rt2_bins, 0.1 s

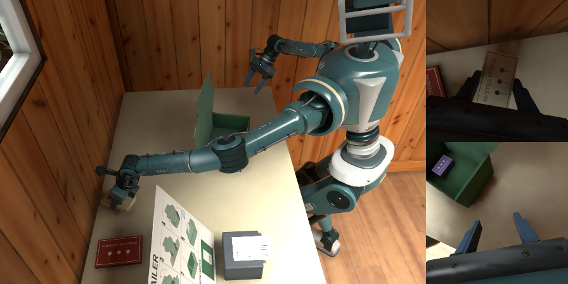R 442 -7 127, 14 55 -82, 97 -26 -1, 60. L 444 719 64, 40 15 -91, 35 -94 1, 59. Base. Camera -298 1058 1023, 49 -54 -69, -75 -66 -2

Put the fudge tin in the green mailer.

0 128 128 128 128 128 128 115 126 121 126 129 128 121 140 128 128 128
